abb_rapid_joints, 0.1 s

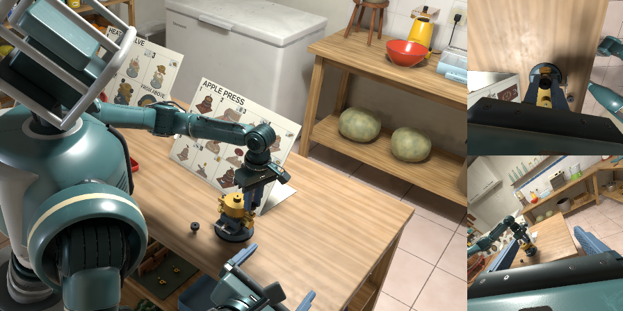R joints -10 29 63 138 -78 82 -7, 328 -343 357, 81 56 -18, 50 -82 -28, 110. L joints 66 20 -66 83 65 -101 160, 504 82 126, 0 0 -100, -97 -24 0, 23. Torso joints 405. Base. Camera 3 -795 949, 37 75 -55, 92 -39 8
T_ROB_R: MoveAbsJ [-10.4,29.1,62.5,138.2,-77.7,81.9,-7.0], vmax, fine, tool0;
T_ROB_R: g_MoveTo 110.0;
T_ROB_L: MoveAbsJ [65.6,20.1,-66.2,83.5,65.3,-101.1,160.2], vmax, fine, tool0;
T_ROB_L: g_MoveTo 23.0;
Set_torso [404.8];
Set_base [0.0,0.0,0.0];

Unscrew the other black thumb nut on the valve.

T_ROB_L: MoveAbsJ [65.9,20.2,-66.9,83.6,65.7,-100.7,154.0], vmax, fine, tool0;
T_ROB_L: g_MoveTo 34.0;
Set_base [-0.1,-0.1,0.0];
